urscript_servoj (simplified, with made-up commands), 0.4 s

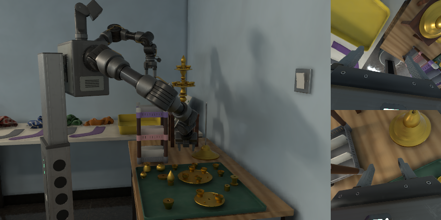R joints 39 62 -72 95 -29 -1 52, 498 -337 90, 38 52 -77, 81 -58 0, 62. L joints 124 22 -125 84 -72 33 148, 587 243 438, 0 0 -100, 0 -100 0, 110. Torso joints 844. Base. Camera -355 -1553 545, 50 85 -16, 86 -51 0
right: servoj([0.6890, 1.0844, -1.2555, 1.6616, -0.5120, -0.0095, 0.9041])
right: rq_move(110)
left: servoj([2.1587, 0.3754, -2.1816, 1.4719, -1.2589, 0.5773, 2.5893])
left: rq_move(0)
set_torso([0.844])
set_base([0.000, 0.000, 0.0000])

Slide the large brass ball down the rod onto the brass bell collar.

right: servoj([0.5905, 1.2634, -1.3246, 1.8427, -0.4220, 0.0694, 0.7588])
left: servoj([2.1587, 0.3755, -2.1815, 1.4725, -1.2587, 0.5764, 2.5898])
